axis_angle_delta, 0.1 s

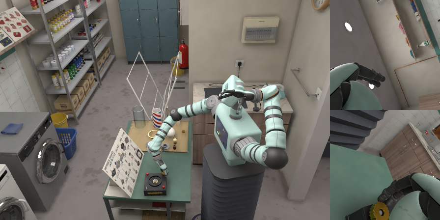R 419 -117 935, 0 1 -100, -39 92 1, 32, tips 13 17 105, 20 61 106, 5 61 105. L 154 256 1711, 81 55 -21, -58 69 -44, 81, tips 13 10 103, 18 -89 104, 3 -90 105. Base. Camera 545 1124 2340, -11 -81 -57, -98 17 -6

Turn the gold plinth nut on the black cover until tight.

right position: 0.1 0.1 0.0; rotation: -0.09 0.00 1.00 4.9; thumb: -0.1 0.0 0.0; middle: 0.0 0.0 0.0
left position: 0.1 0.2 0.0; rotation: 0.42 -0.89 -0.20 0.1; thumb: 0.0 0.0 0.0; index: 0.0 0.0 0.0
base: 0.0 0.0 0.0
